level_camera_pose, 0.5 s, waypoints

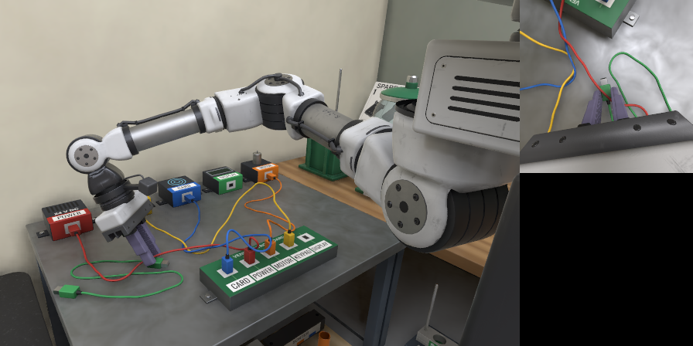R -198 412 604, 44 90 -6, -13 -1 -99, 17. Base. Camera 1286, 1 36 93, 100 -3 0
R450603401544590494487499401017 B500500500

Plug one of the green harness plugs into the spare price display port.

R456601401543590491481499402000
